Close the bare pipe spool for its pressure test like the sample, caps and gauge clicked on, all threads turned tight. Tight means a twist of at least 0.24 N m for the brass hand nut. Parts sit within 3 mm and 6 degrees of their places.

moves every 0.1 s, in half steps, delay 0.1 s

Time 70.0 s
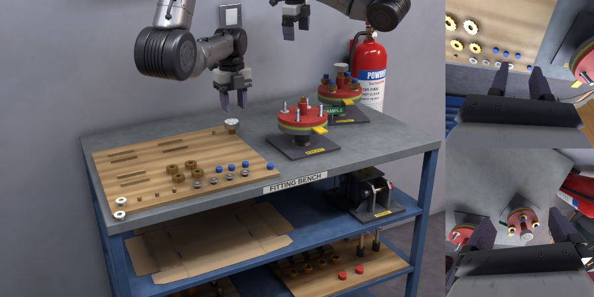C526 R560589654507599514561484578094e620564600 L499617548500600500593500537039e466557474

L418526439
L418528439
L420528436
L418526437
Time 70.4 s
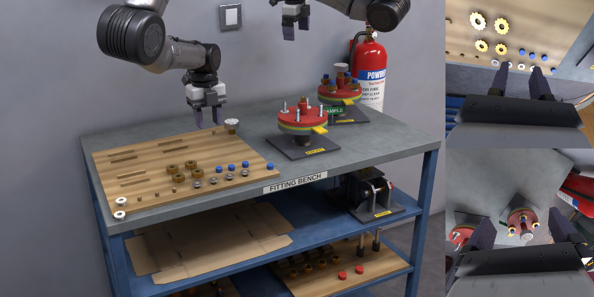C526 R560589654507599514561484578094e620564600 L481623534500600500593500537039e453545465

L418526439
L418528439
L420528438
L418526439
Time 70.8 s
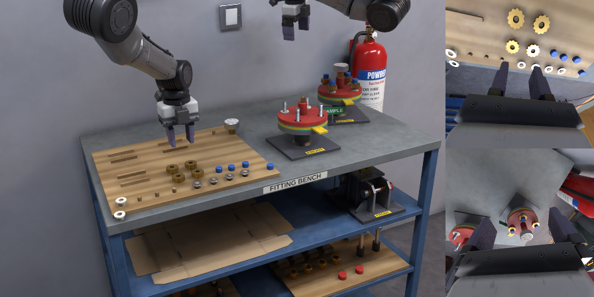C526 R560589654507599514561484578094e620564600 L465628522500600500593500537039e442532460

L418526439
L418526437
L420530438
L421534440
